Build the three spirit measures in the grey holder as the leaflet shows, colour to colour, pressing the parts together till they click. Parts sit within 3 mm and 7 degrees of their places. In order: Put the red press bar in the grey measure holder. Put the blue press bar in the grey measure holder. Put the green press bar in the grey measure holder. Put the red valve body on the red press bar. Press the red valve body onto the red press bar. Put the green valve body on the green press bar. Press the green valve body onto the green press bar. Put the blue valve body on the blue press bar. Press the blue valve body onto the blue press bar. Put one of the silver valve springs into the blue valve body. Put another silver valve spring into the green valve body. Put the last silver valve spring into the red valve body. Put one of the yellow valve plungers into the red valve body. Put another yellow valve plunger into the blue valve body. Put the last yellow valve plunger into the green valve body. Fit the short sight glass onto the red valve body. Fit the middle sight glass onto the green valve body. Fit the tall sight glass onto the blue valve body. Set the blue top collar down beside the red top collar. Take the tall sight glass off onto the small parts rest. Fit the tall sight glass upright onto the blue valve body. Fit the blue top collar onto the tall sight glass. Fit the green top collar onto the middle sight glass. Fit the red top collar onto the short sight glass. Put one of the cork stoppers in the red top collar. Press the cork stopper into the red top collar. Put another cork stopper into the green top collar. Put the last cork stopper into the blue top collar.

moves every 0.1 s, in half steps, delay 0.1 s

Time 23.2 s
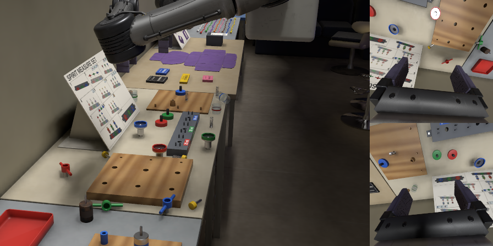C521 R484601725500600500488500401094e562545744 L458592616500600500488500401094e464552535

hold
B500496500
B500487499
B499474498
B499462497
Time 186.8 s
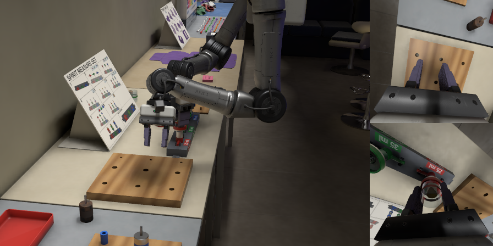C521 R500648639501600500553499415040e534601713 L483634559495590457401500512037e564611591

R501518501
R503522503
R501522501
hold
hold
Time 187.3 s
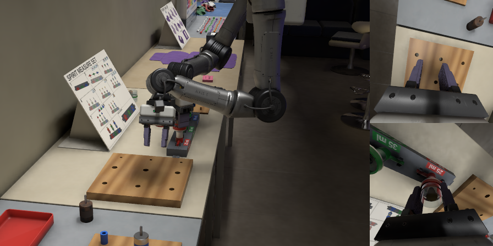C521 R499648639501600500553500415040e534601712 L483634559495590457401500512037e564611591

R503510503
R503502503500500500516
R501500501
hold
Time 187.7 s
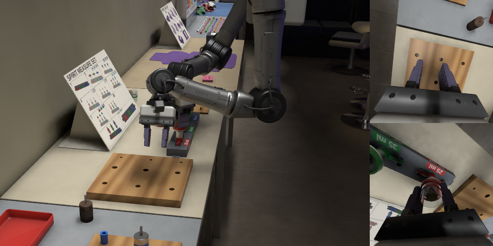C521 R500648639501600500553500415040e534602713 L483634559495590457401500512037e564611591

hold
hold
hold
hold
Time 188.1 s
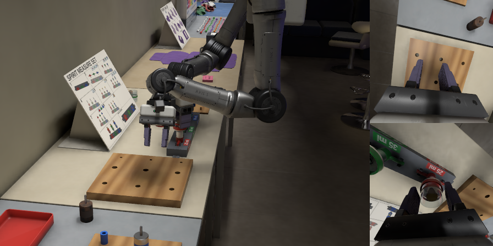C521 R500648639501600500553500415056e534602713 L483634559495590457401500512037e564611591

hold
R497474506
R493448516500502500507
R480444547499506501500
R468456580499510501500
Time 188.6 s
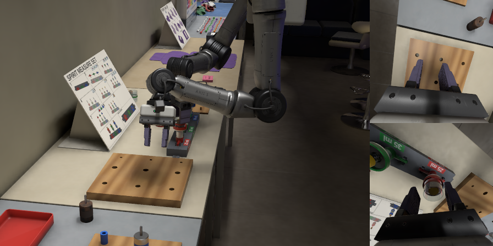C521 R499641641501600500552500414056e532601717 L483634559495590457401500512037e564611591

R460478603500512503500
R456498610499512504500
R455508612499512504500
R455510612499514504500e508484587
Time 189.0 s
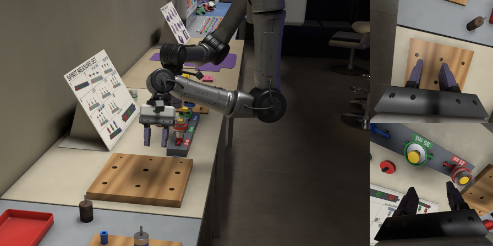C521 R490637663498600498544499410063e533600736 L483634559495590457401500512037e564611591

R455508612499514504500
R455508612499512504500
R458508611499512504500
R456508613499512504500 L500500500
